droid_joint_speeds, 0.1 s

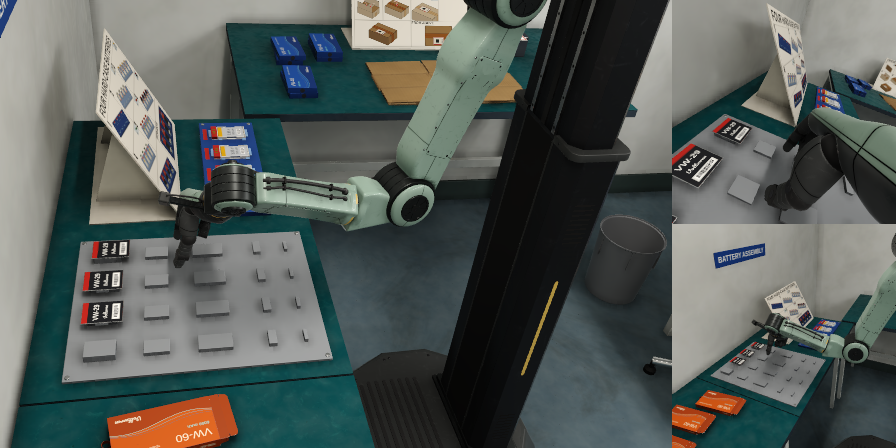R joints -13 13 97 -41 -99 100, 618 -23 61, 32 -2 -95, -3 -100 1, 41, tips 19 15 149, 19 97 150, 8 52 90, -13 49 80. Torso joints 672. Base. Camera 628 1054 911, -23 -77 -59, -97 21 9

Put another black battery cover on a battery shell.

[-0.20, 0.56, -0.82, 0.00, -0.01, 0.30, 0.64, 0.000, 0.000, 0.000, 0.000, 0.000, 0.000, 0.000, 0.000, 0.000, 0.000, 0.000, 0.000, 0.000, 0.000, 0.000, 0.00]
